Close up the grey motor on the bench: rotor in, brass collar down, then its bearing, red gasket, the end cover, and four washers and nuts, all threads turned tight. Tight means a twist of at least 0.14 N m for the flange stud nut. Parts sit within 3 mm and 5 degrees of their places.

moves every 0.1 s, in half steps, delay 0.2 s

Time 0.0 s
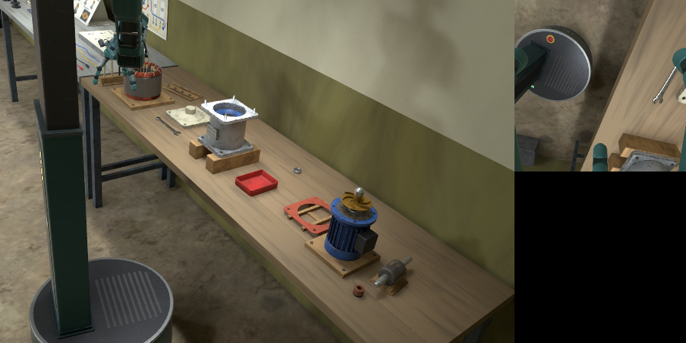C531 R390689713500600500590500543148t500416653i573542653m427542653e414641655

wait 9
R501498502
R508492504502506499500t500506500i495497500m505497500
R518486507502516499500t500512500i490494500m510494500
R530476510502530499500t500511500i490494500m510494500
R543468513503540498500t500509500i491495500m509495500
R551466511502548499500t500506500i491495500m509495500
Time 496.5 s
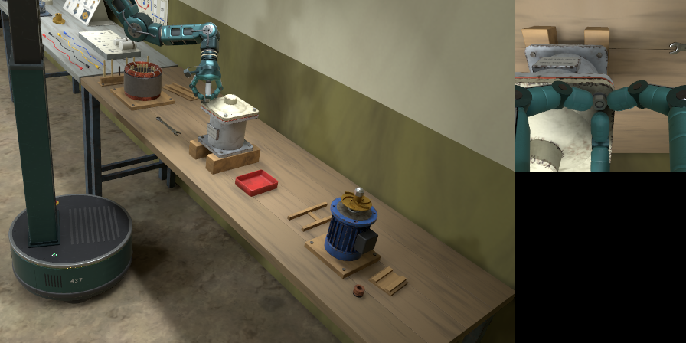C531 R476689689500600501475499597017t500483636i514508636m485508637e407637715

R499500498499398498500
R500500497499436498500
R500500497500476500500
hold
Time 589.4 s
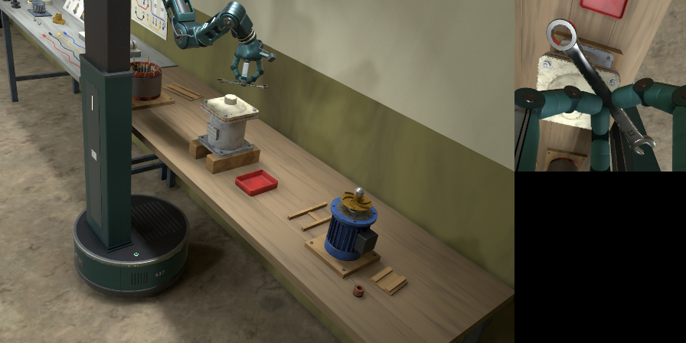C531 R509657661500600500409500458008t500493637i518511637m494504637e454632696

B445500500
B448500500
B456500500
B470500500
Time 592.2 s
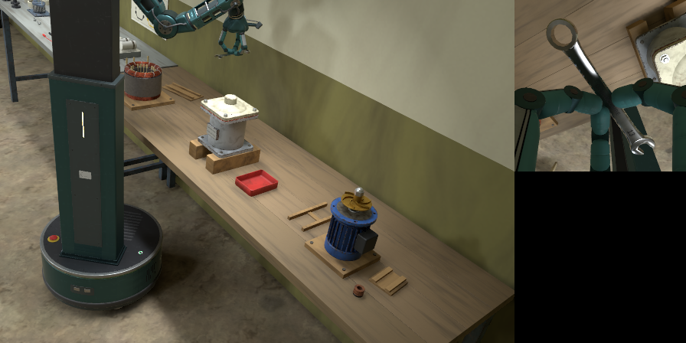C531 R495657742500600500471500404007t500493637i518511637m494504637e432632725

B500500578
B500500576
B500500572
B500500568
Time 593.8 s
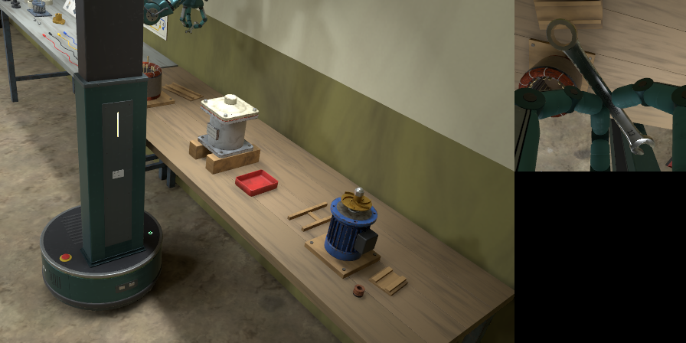C531 R446656809500600500537500407007t500493637i518511637m494504637e408632757

B480500503
B469500506
B460500508
B452500510
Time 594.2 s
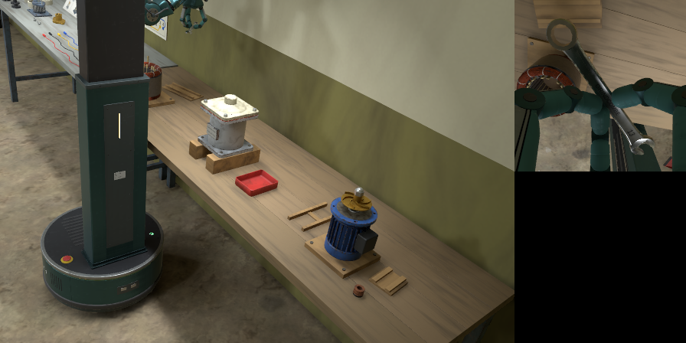C531 R447657808500600500538499408007t500493637i518511637m494504637e410632754

B445500512
B440499514
B436499514
B433499513
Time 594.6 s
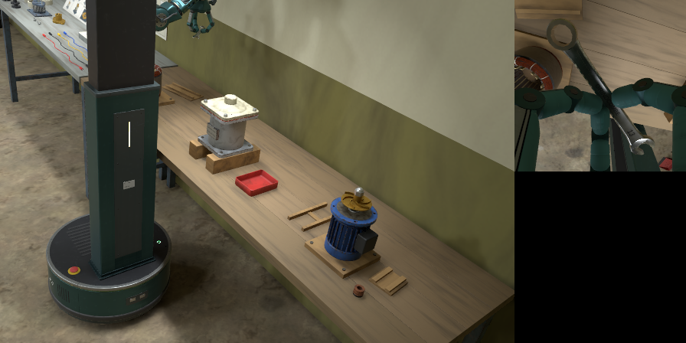C531 R457656792500600500541500409007t500493637i518511637m494504637e420632739

B432499513
B433499514
B436499512
B441499511
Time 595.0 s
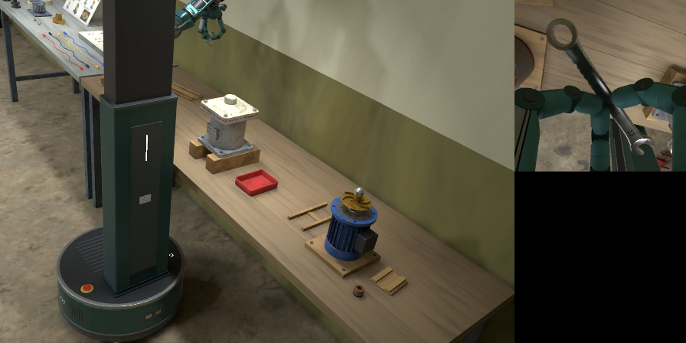C531 R470656773500600500545500410007t500493637i518511637m494504637e436632718

R497500502 B447500511
B454500509
B461500508
B471500507
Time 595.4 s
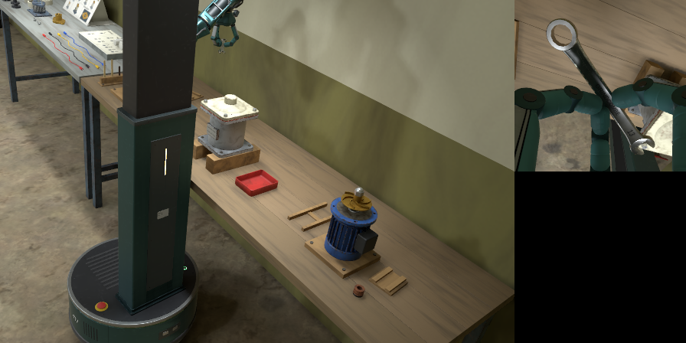C531 R484656755500600500548500412007t500493637i518511637m494504637e451632700

B481500505
B491500502
hold
hold
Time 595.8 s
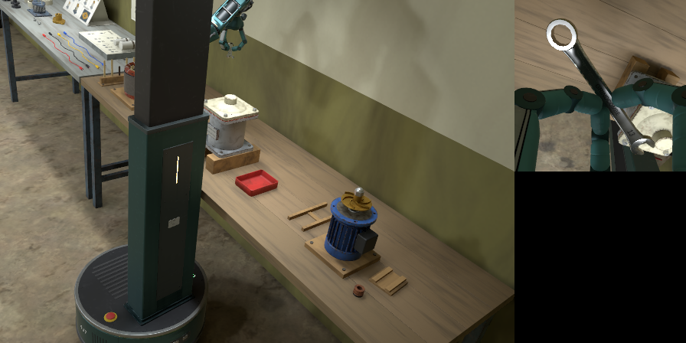C531 R491656746500600500549501413007t500493637i518511637m494504637e459632690

hold
hold
hold
hold
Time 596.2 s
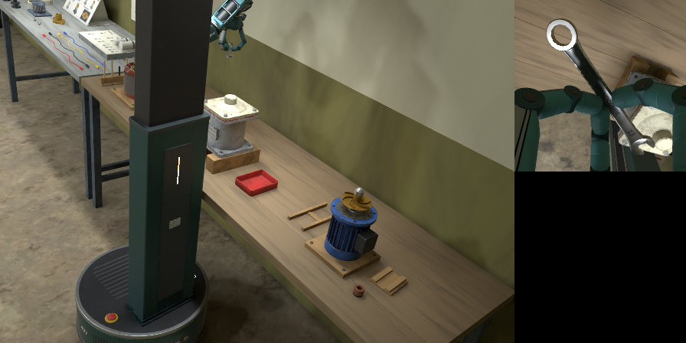C531 R490657747500600500550500413007t500493637i518511637m494504637e460632690

hold
hold
R498506494499496498500
R499516483497492500500
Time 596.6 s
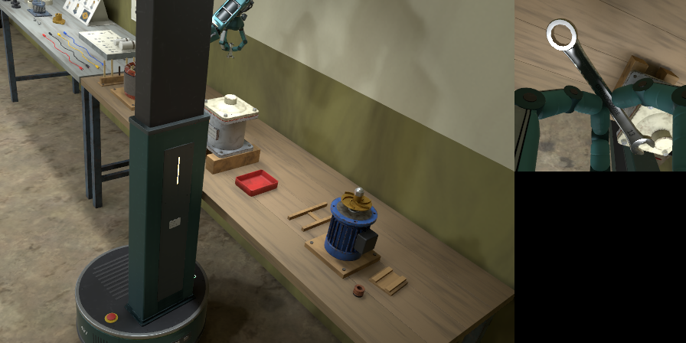C531 R491656746500600500549500413007t500493637i518511637m494504637e460632690

R500534467497486500500
R497550457497478500500
R493566452499474498500
R492576450500472497500
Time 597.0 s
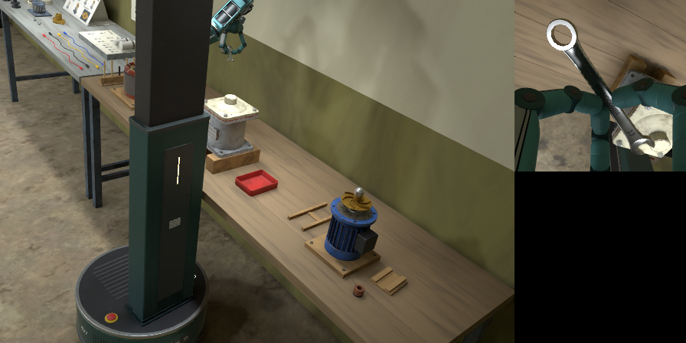C531 R491660743501600499555499416007t500493637i518511637m494504637e459634688

R489576456502472496500
R489568463502476496500
R492550473502484499500
R496530485500492500500
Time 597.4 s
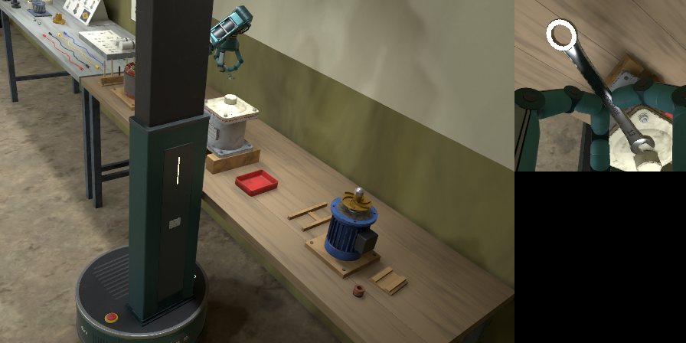C531 R489676732503600499570498429007t500493637i518511637m494504637e454641679

R498514494
hold
hold
hold
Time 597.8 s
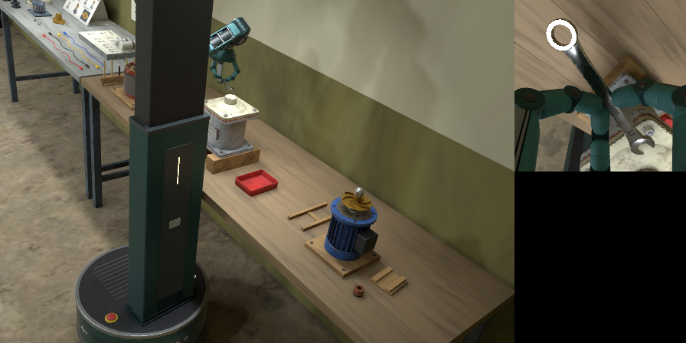C531 R488684729503600500576498435007t500493637i518511637m494504637e451643676

hold
R498504504500498500500
R497510510
R497514515500498500500
R495516516500496500500
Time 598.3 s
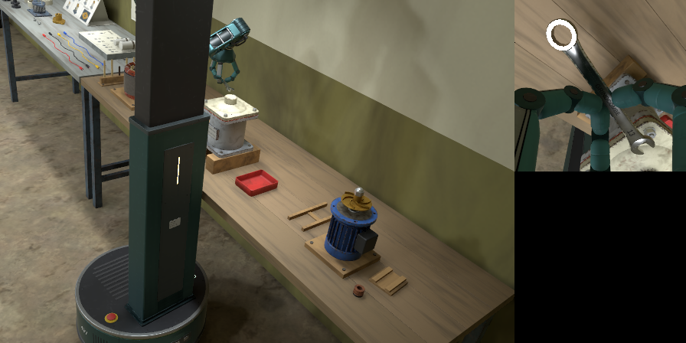C531 R488685729503600500576497435007t500493637i518511637m494504637e451643676

R495516514
R497512510502498499500
R499506506
hold
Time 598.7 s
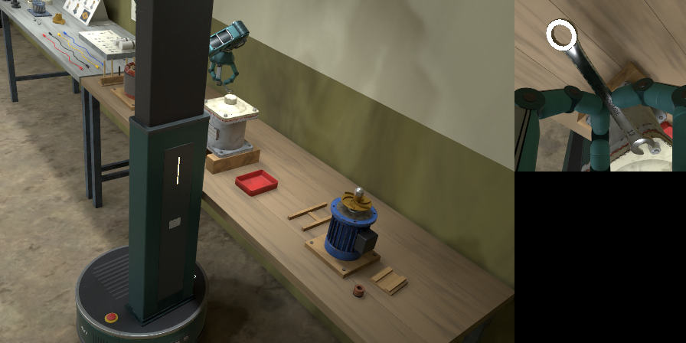C531 R487688732503600500578497437007t500493637i518511637m494504637e451643677

hold
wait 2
R503500500500502500500
R507500500499506498500
R509498498500508497500
